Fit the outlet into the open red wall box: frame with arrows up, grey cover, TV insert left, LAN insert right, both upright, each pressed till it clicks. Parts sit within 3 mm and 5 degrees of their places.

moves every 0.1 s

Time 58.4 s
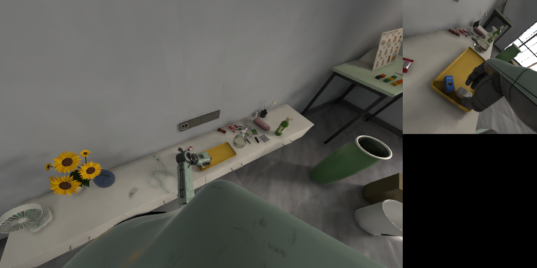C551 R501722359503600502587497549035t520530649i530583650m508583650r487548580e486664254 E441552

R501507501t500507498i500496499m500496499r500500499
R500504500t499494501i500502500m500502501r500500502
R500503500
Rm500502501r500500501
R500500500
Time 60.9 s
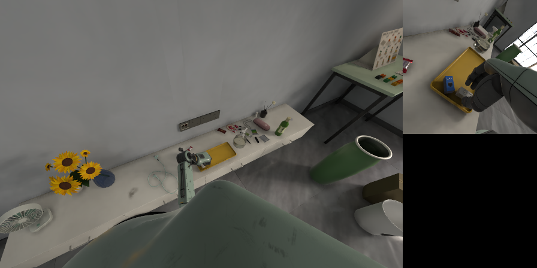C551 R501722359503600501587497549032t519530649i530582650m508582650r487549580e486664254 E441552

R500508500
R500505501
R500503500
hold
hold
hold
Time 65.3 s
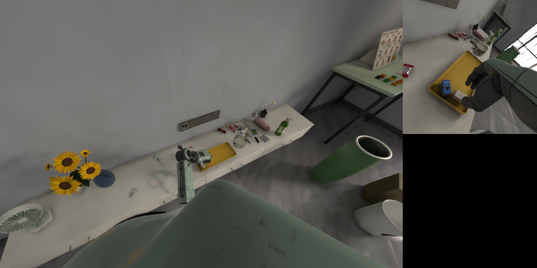C551 R501715359503600502587497550032t519530649i530582650m508582650r487549580e486664254 E441552

R500507500
R501515500500501500500
R501519500
R500517500
R500513500
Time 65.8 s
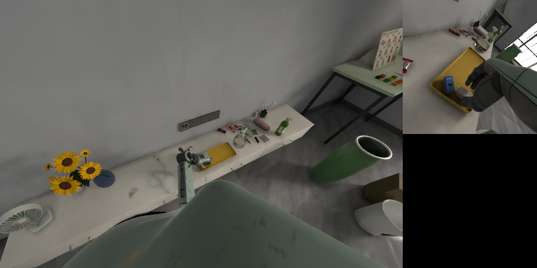C551 R501723359503600501587497549032t519530649i530582650m508582650r487549580e486664254 E441552

R500508500
R500504500
R500503500
hold
hold
hold
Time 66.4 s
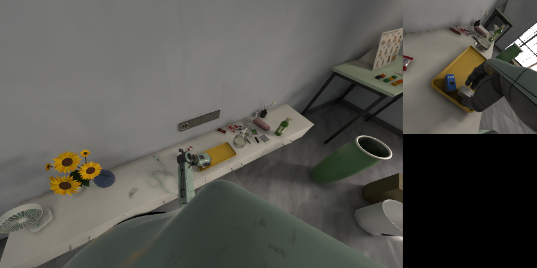C551 R501725359503600502587497549032t519530649i530582650m508582650r487549580e486664254 E441552

R500488500
R499477500
R499478500
R499485499
R500491500
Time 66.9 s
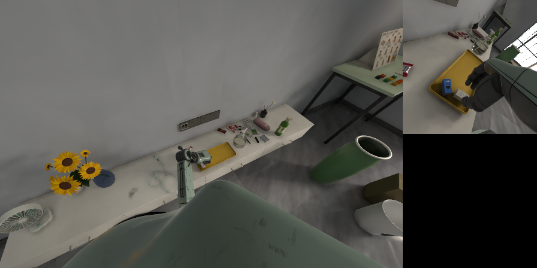C551 R501717359503600502587497549032t519530649i530582650m508582650r487549580e486664254 E441552

R500494500
hold
hold
hold
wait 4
R500508501
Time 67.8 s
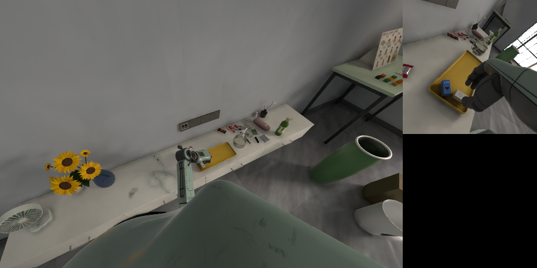C551 R501715359503600502587497549032t519530649i530582650m508582650r487549580e486664254 E441552

R501516501
R501518500
R500517500
R500513500
R500508500
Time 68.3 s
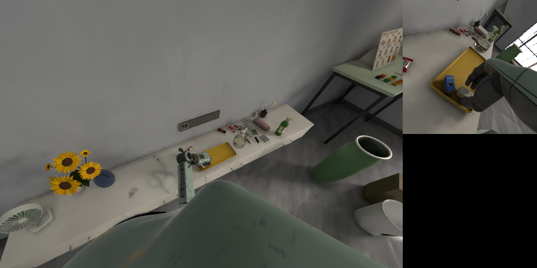C551 R501724360503600501587497549032t519530649i530582650m508582650r487549580e486664255 E441552

R500505500
R500503500
hold
hold
R500488500
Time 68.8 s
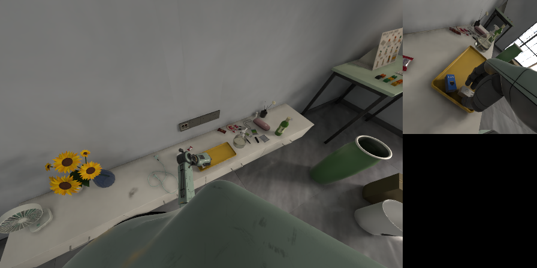C551 R501725360503600502587497549032t519530649i530582650m508582650r487549580e486664255 E441552

R500477499
R499477499
R499485500
R500491500
R500495500
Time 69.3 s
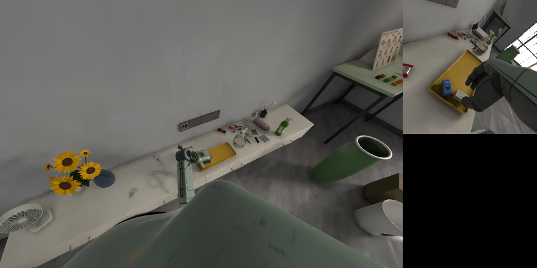C551 R501716359503600502587497549032t519530649i530582650m508582650r487549580e486664254 E441552

R500498500
hold
hold
hold
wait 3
R500508500
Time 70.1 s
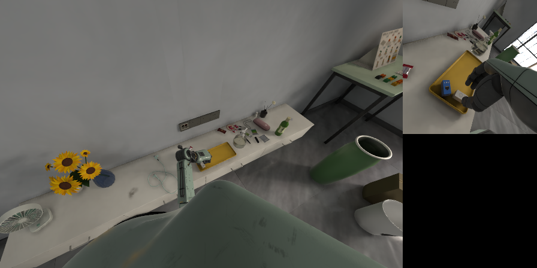C551 R501715359503600502587497549032t519530649i530582650m508582650r487549580e486664254 E441552

R500515500
R501518500
R501517500
R500513500
R500508500
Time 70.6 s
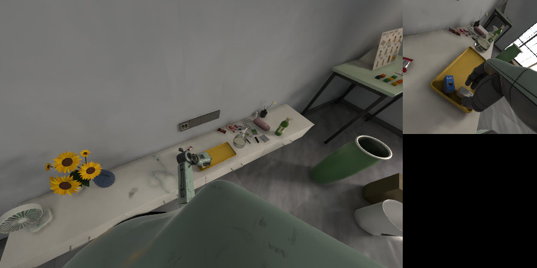C551 R501724359503600501587497549032t519530649i530582650m508582650r487549580e486664255 E441552

R500504500
R500503500
hold
hold
hold
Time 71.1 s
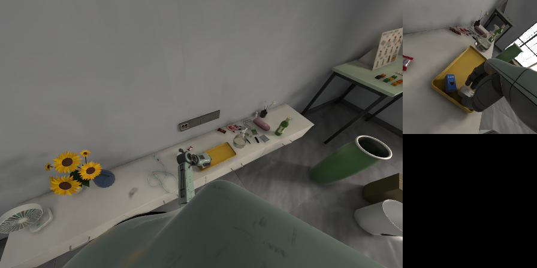C551 R501725360503600502587497549032t519530649i530582650m508582650r487549580e486664255 E441552

R500487500
R499476499
R499478499
R500486500
R500491500
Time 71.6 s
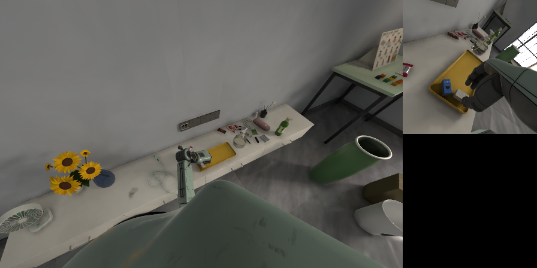C551 R501716359503600502587497549032t519530649i530582650m508582650r487549580e486664254 E441552

R500495500
R500498500
hold
hold
hold
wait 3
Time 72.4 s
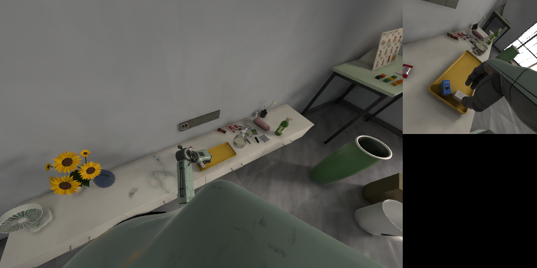C551 R501715359503600502587497549032t519530649i530582650m508582650r487549580e486664254 E441552

R500508500500499500500
R500515500
R500518500
R500517500
R500513500
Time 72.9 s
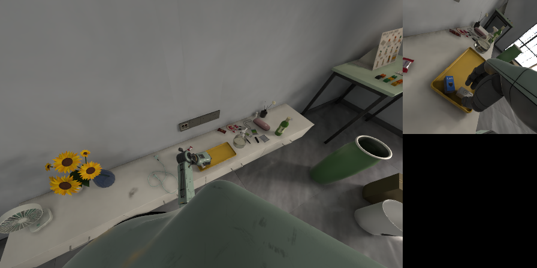C551 R501723359503600501587497550032t519530649i530582650m508582650r487549580e486664254 E441552

R501508500
R501505500
R500503500
hold
hold
hold
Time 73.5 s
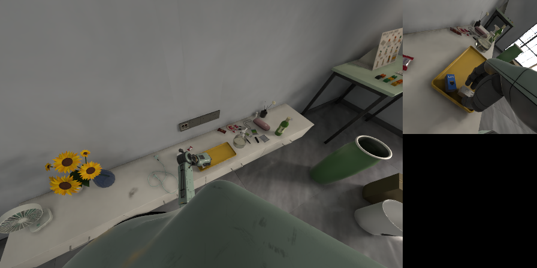C551 R501725360503600502586497550032t519530649i530582650m508582650r487549580e486664254 E441552

R500488500
R499477499
R499478499
R500485500
R500491500
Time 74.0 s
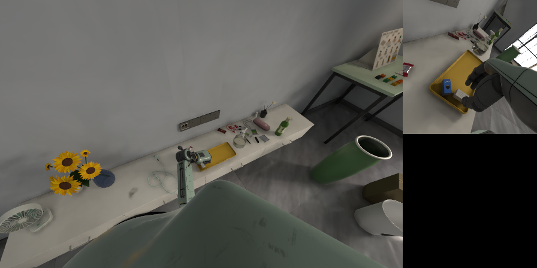C551 R501716359503600502586497550032t519530649i530582650m508582650r487549580e486664254 E441552

R500495500
R500498500
hold
hold
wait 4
R500507500
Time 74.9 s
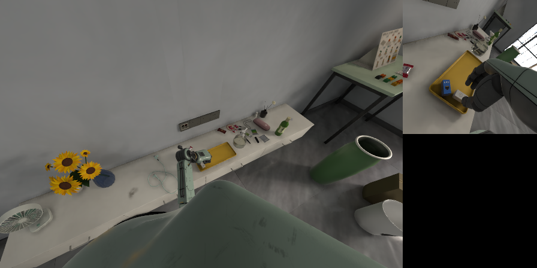C551 R501715359503600502587497550032t519530649i530582650m508582650r487549580e486664254 E441552

R500515500
R500518500500501500500
R500517500
R500513501
R500508500
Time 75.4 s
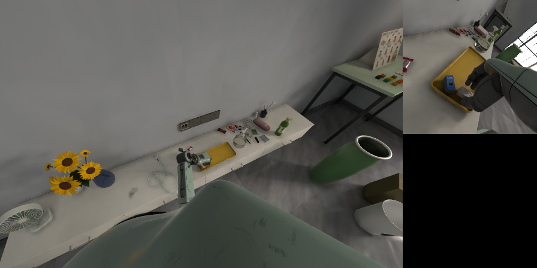C551 R501724359503600501587497549032t519530649i530582650m508582650r487549580e486664255 E441552

R500504500
R500503500
hold
hold
hold
Rt500504500i500498500m500496500
